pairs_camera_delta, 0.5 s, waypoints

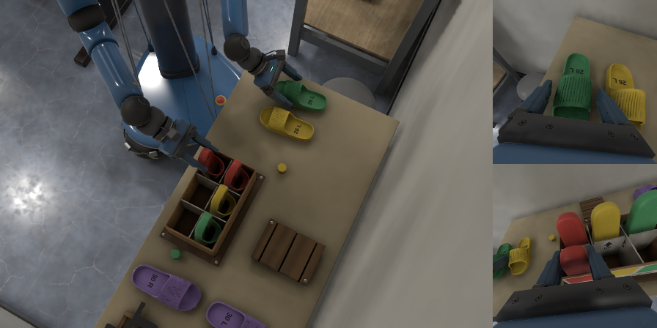R -103 -15 1296, 76 52 38, -47 85 -23, 48. L 137 -223 1479, 74 46 50, -35 89 -30, 84. Base. Camera 1367, 0 -32 -95

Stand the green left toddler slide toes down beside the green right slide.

R: position x=+0 y=+0 z=+0 rotation rx=+0.0 ry=-0.1 rz=+0.0 grip=+14 | L: position x=+6 y=+5 z=+8 rotation rx=-0.1 ry=+0.0 rz=+0.1 grip=-15 | base forward=+0 left=+0 turn_left=+0.0
